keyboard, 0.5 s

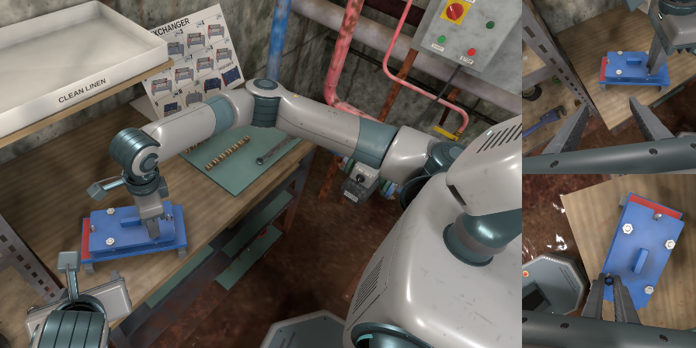R -175 734 445, 0 100 0, -43 0 90, 16. L -240 649 263, -28 77 58, 90 0 44, 76. Base. Camera 848, 8 75 65, 99 -11 0

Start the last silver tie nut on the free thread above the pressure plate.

R> a1 f11 w2 x7
